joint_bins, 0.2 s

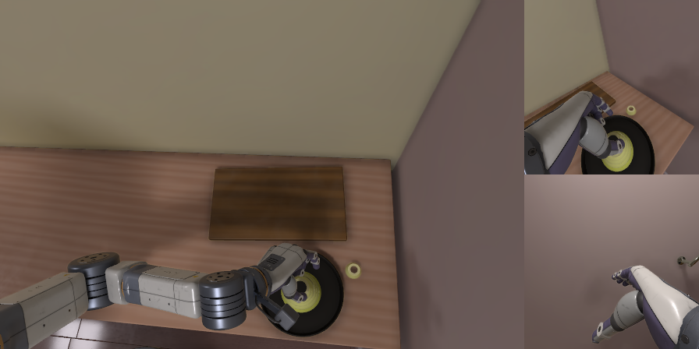R joints 33 11 -14 142 21 -79 97, 499 -62 483, 45 89 -8, 89 -44 8, 96, tips 15 -12 123, 21 106 124, 4 106 125, -13 107 122, -28 104 102. L joints -3 29 18 115 2 -84 80, 483 503 113, 44 -8 -89, -19 -98 0, 33, tips 14 -14 124, 15 -79 125, 6 -43 74, -10 -41 65, -21 -39 60. Torso joints 763. Camera 499 398 858, -20 37 -91, 96 26 -11

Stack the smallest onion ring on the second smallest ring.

128 128 128 128 128 128 128 255 128 128 128 128 128 128 128 128 128 128 128 128 128 128 128 151 129 119 91 120 139 130 87 128 128 128 128 128 128 128 128 128 128 128 128 128 128 128 128
